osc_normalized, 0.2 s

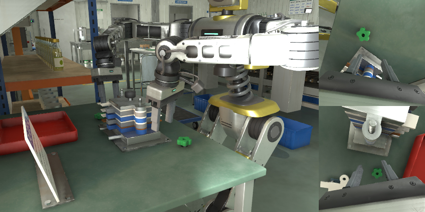R 456 -151 79, 1 22 -98, 92 38 10, 55. L 415 158 79, -1 -22 -98, 92 39 -10, 55. Base. Camera 779 773 328, -48 -83 -27, -86 50 -1

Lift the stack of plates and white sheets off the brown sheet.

[-0.068, 0.152, 0.016, 0.144, 0.122, -0.438, 0.01, 0.145, -0.114, 0.013, -0.140, -0.120, -0.448, -0.01, 0.000, 0.000, 0.000]
